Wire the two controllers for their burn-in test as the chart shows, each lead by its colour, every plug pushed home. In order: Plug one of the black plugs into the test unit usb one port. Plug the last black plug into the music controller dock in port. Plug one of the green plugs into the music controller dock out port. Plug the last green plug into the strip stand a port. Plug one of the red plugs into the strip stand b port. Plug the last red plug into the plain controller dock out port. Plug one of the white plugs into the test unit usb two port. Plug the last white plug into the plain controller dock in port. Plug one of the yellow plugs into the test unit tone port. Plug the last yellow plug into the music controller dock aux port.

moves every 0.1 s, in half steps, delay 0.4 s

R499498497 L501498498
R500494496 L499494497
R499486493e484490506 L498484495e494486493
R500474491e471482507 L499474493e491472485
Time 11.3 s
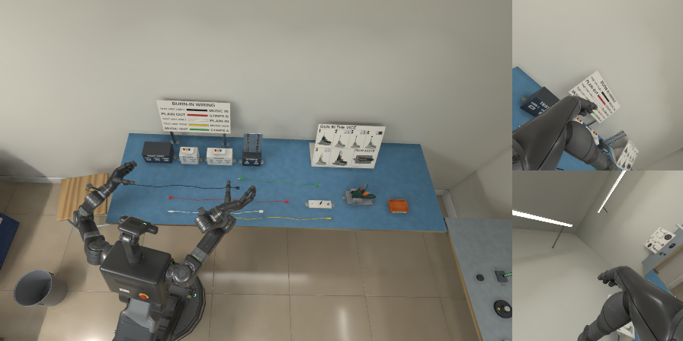C561 R495796398530486594591474467096t515488623i521606624m504606625r487607622l472604602e476882386 L356847438598488518518499402096t515512623i521394624m504394625r487393622l472396602e272920401

R498464490503500499500e466474503 L500462491503500499500e490462478
R498458490e468472499 L499458493e493458477
R501452494e467464496 L500452496e494450480
R501444498e467454496 L501444498e496442485
R501444498e469454495 L501444498e497442488
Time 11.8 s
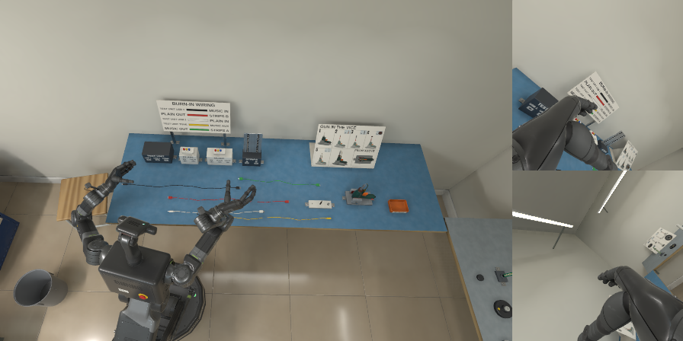C561 R495792397530486594591474467096t515488623i521606624m504606625r487607622l472604602e473879387 L356844437598488518518499402096t515512623i521394624m504394625r487393622l472396602e271916400

R499452497e475460493 L501450498e498450486
R501460498e480468491 L501458498e499458482
R501460498e481468489 L501460498e499458482
R501458498e480466491 L501458498e498456484
R501458498e480466491 L501458498e498456484
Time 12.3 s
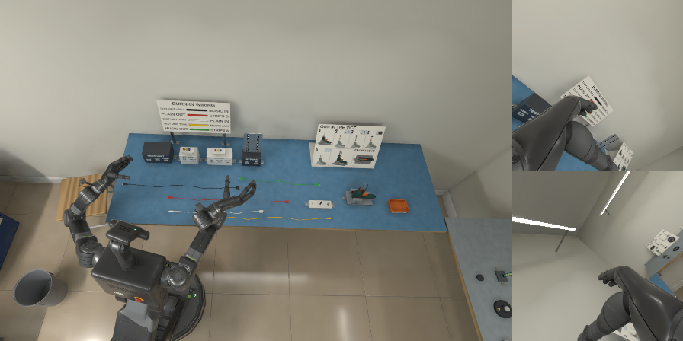C561 R495779396530485594591474467096t515488623i521606624m504606625r487607622l472604602e464868386 L356830437598487518518500402096t515512623i521394624m504394625r487393622l472396602e270903396

R501456498e480464491 L501456498e500454485
R501454498e480460491 L501454498e499452487
R501458498e482462492 L501456498e499454487
R503458499e482462492 L501456498e499454488
R502454501e482458492 L500454500e500454489
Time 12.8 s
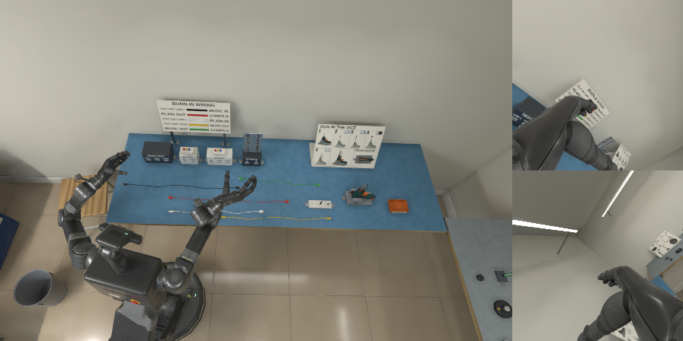C561 R495770396530485594591474467096t515488623i521606624m504606625r487607622l472604602e459859383 L356821437598488518518500402096t515512623i521394624m504394625r487393622l472396602e269891391

R500454500e482456492 L500454500e500452491
R501458498e484462493 L501458498e498456490
R501462498e485464494 L501460498e498458490
R503462499e485462495 L501460498e500458491
R503458499e485460495 L501458498e499456493
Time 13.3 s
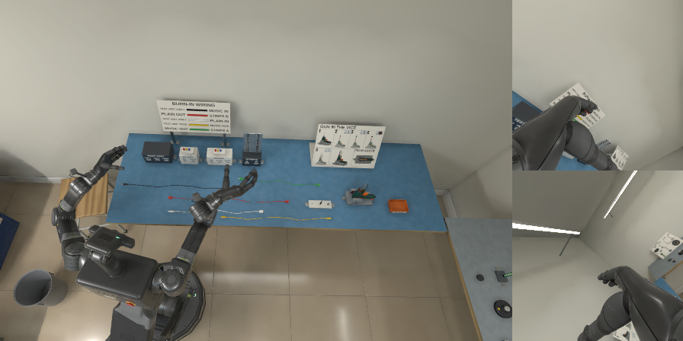C561 R495758396530485594591474467096t515488623i521606624m504606625r487607622l472604602e454848381 L356809437598488518518499402096t515512623i521394624m504394625r487393622l472396602e269878388

R501458498e485458495 L501458498e499456493
R501462498e484460497 L501462498e499458493
R501462498e484462497 L501462498e501460494
R501462498499500502500e484460497 L501462498499500502500e500458496
R501460498e483458499 L503460499e500456496
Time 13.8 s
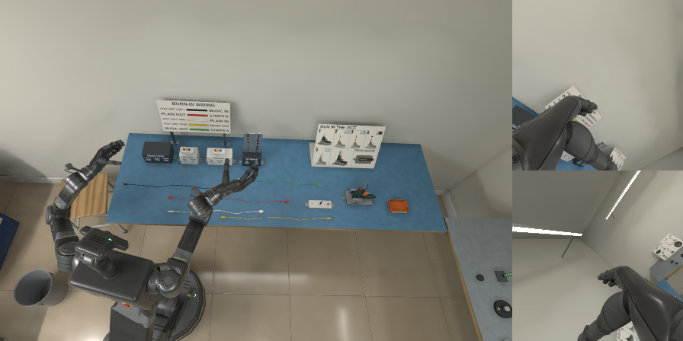C561 R495748397530485594591474467096t515488623i521606624m504606625r487607622l472604602e450838379 L356799437598487518518499402096t515512623i521394624m504394625r487393622l472396602e269867386

R503460499e481458498 L503460499e498456495
R503464499e480464500 L501464498e497460492
R501472498e480468500 L501470498e496464489
R501480498e479478502 L501478498e497476492
Re481488503 Le499488497
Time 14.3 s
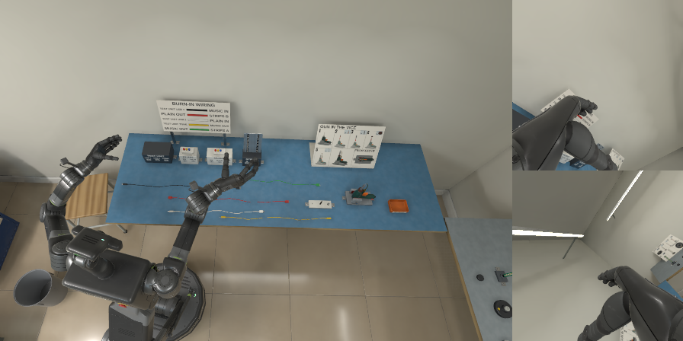C561 R495737397530486594591474467096t515488623i521606624m504606625r487607622l472604602e446827379 L356788438598488518518499402096t515512623i521394624m504394625r487393622l472396602e269856384

hold
hold
hold
hold
hold
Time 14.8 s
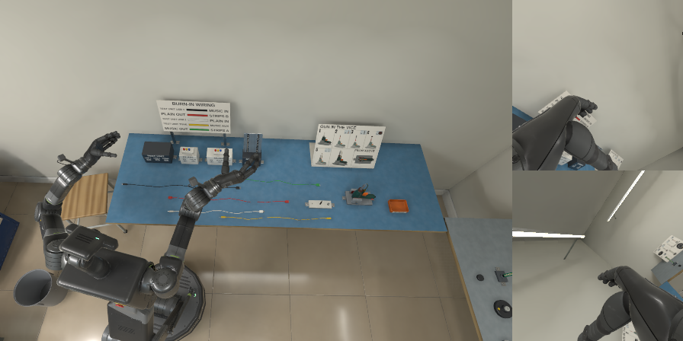C561 R495732398530486594591474467096t515488623i521606624m504606625r487607622l472604602e441820379 L356783438598488518518499402096t515512623i521394624m504394625r487393622l472396602e268849382

Li499500500m500504500
Li498500500m500524497r500516501l500505502
Li496500500m501550480r500543492l502529507
Li495500500m502555456r502562465l506558491
Lm502534457r503548448l507558463
Lm501513473l505533455
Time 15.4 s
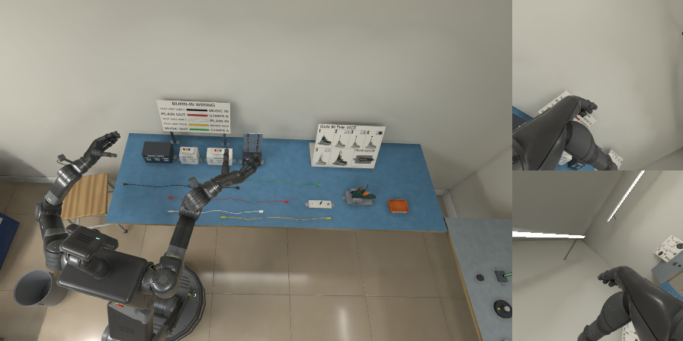C561 R495732398530486594591474467096t515488623i521606624m504606625r487607622l472604602e441820379 L356783438598488518518499402096t515512623i521394624m504395625r487393622l472396602e268849383

Ll501507467
Lm500501495l500500489
Lr500499495l500500495
L503498497498502499500
L509500495493506495500
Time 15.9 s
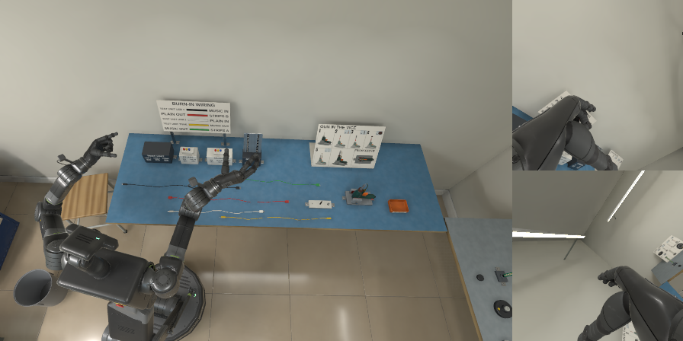C561 R495732398530486594591474467096t515488623i521606624m504606625r487607622l472604602e441820379 L356783438598488518518499402071t515512623i515396624m506456579r490460572l479462568e268849383

L519504491488512488500e504504502
L529508489480518480500e506508501
L537512486471526472500e510512502
L544514484462532466500e514514504
L549516482452538459500e518518504
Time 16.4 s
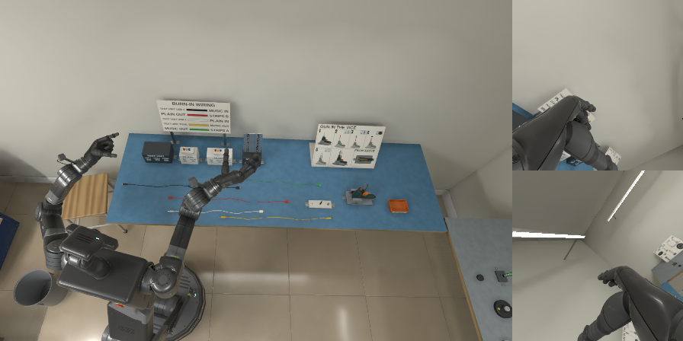C561 R495732398530486594591474467096t515488623i521606624m504606625r487607622l472604602e441820379 L357783438598486515515495401071t515512623i515396624m506456575r490460566l478461560e268849383

L553514479445542452500e521520503
L552516481434546447500e523520503
L549518487421550441500e527526503
L546520494412550437500e530528502
L544526504402552435500e532528501
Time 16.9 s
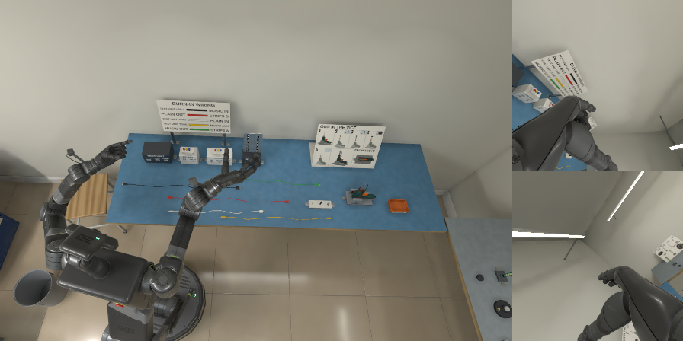C561 R495732398530486594591474467096t515488623i521606624m504606625r487607622l472604602e441820379 L366786434593463500487468406071t515512623i515396624m506456575r490460566l478461560e272852384

L543534517392552433500e535530500
L543544527384550431500e538530499
L543562536376550430500e539532495
L544582543370546432500e540534494
L551606544364544432500e543536491
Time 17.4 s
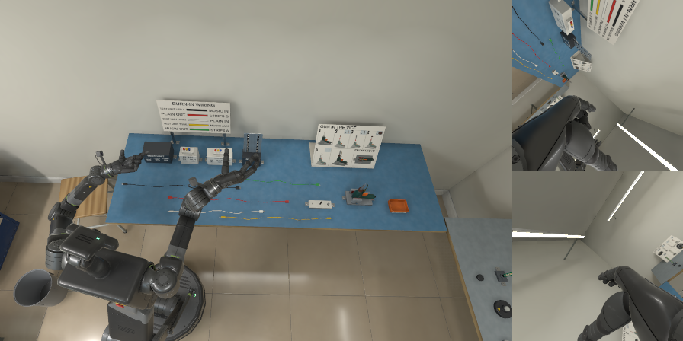C561 R495732398530486594591474467096t515488623i521606624m504606625r487607622l472604602e441820379 L378791434556419515423442472071t515512623i515396624m506456575r490460566l478461560e279859384

L557624538360538432500e543534491
L561642529360532436500e542530490
L567666521351526437500e543528491
L565666507355516438500e543526491
L554638496369504445500e539516495
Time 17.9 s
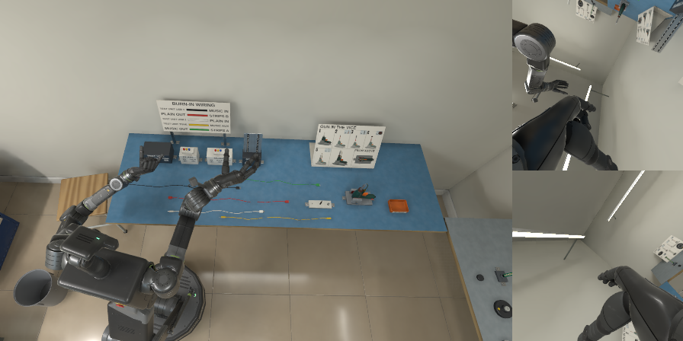C561 R496732398530486594591474467096t515488623i521606624m504606625r487607622l472604602e441820379 L390813447530453583410516542071t515512623i515396624m506456575r490460566l478461560e289867383

L543616491378494449500e539508502
L532592488387486455500e538502508
L524570484399480462500e536496512
L520554480409478469500e533492514
L517542472417478475500e531490514
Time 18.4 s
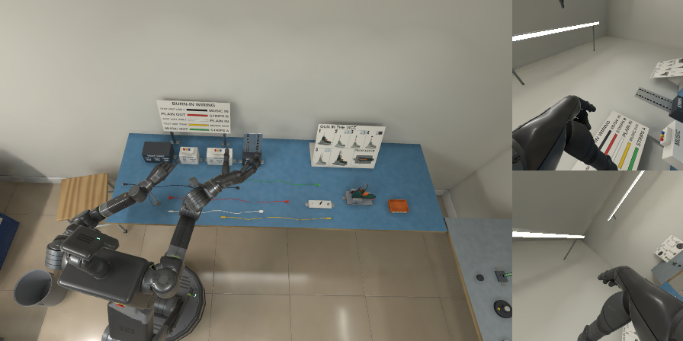C561 R496732398530486594591474467096t515488623i521606624m504606625r487607622l472604602e441820379 L406856451543545578446582482071t515512623i515396624m506456575r490460566l478461560e300874380

L514536467427480481500e529490513
L514530463436482487500e527490512
L511526461444484493500e524490510
L507522464452488494500e520490509
L506514467462490497500e516492509
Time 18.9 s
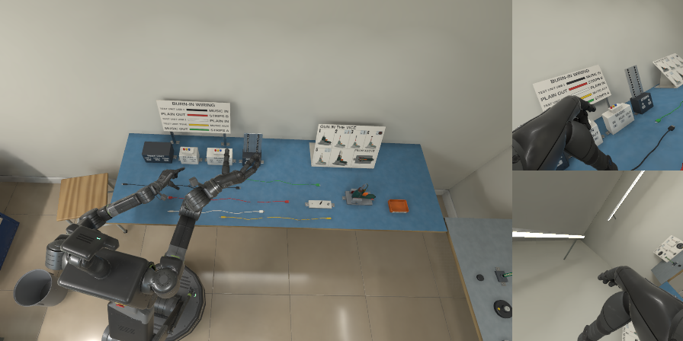C561 R496732398530486594591474467096t515488623i521606624m504606625r487607622l472604602e441820379 L412874444554578531479548415071t515512623i515396624m506456575r490460566l478461560e309874383

L503512473470492498500e515494506
L503506479478494499500e511496505
L500502489
L501498494496500500500
hold
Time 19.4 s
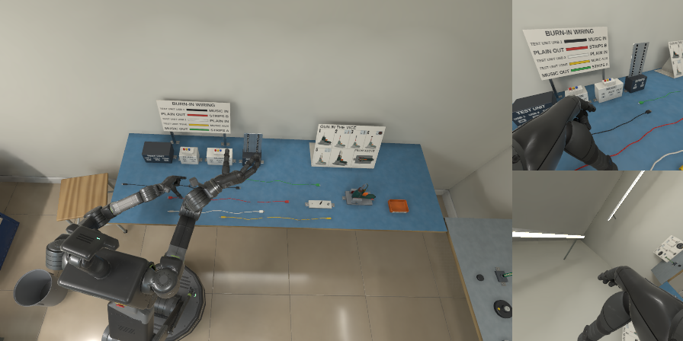C561 R496732398530486594591474467096t515488623i521606624m504606625r487607622l472604602e441820379 L415881434557582502493508401071t515512623i515396624m506456575r490460566l478461560e315872385

L498496499
hold
hold
hold
L497496497
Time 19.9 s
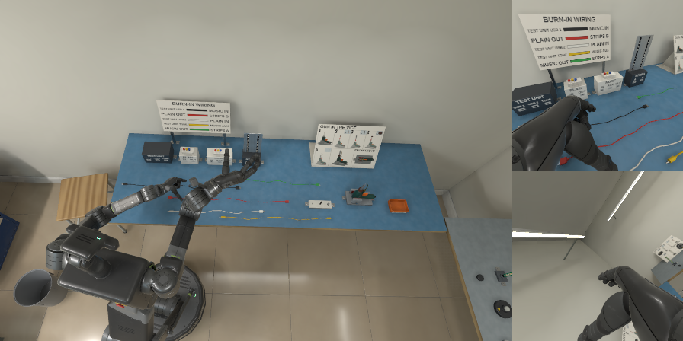C561 R496732398530486594591474467096t515488623i521606624m504606625r487607622l472604602e441820379 L415881432557582496494500400071t515512623i515396624m506456575r490460566l478461560e316872385

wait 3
B502497500
B506490501
L500498500 B512479503
B518469504
B523460505
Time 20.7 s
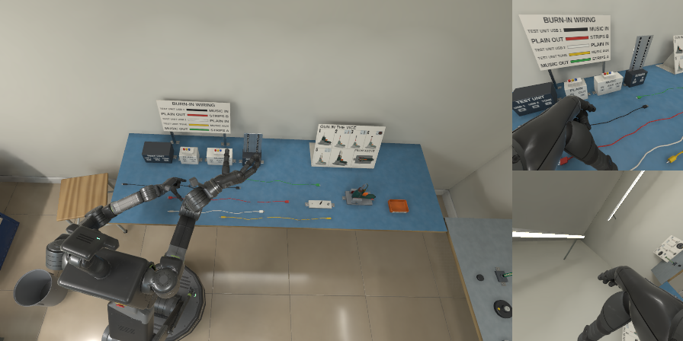C561 R496732398530486594591474467096t515488623i521606624m504606625r487607622l472604602e441820379 L415881432557582497494500400071t515512623i515396624m506456575r490460566l478461560e316872385

B528452505
B531446506
B533444507
B533443507
B533443507
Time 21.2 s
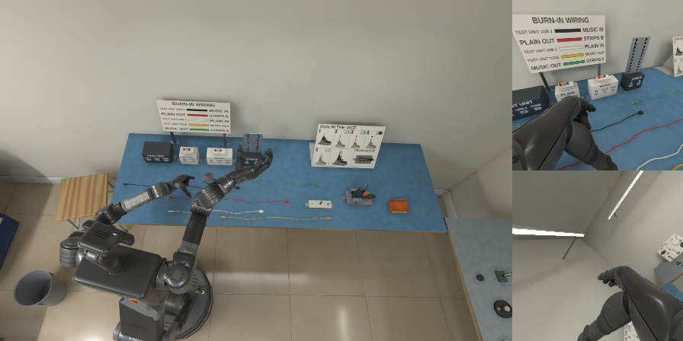C561 R508732403529486594591474468096t515488623i521606624m504606625r487607622l472604602e454820384 L427881436558582497495500400071t515512623i515396624m506456575r490460566l478461560e329872389

B531447507
B529451506
B525458505
B520465504
B514475503
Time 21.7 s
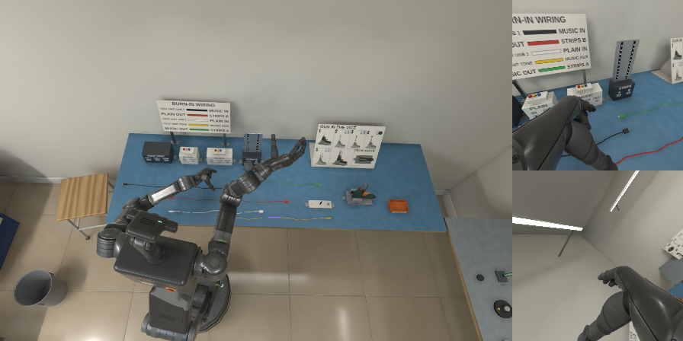C561 R542732418527486595592474470096t515488623i521606624m504606625r487607622l472604602e484820396 L460881449558582499498500400071t515512623i515396624m506456575r490460566l478461560e360872398

B508485502
hold
hold
hold
hold
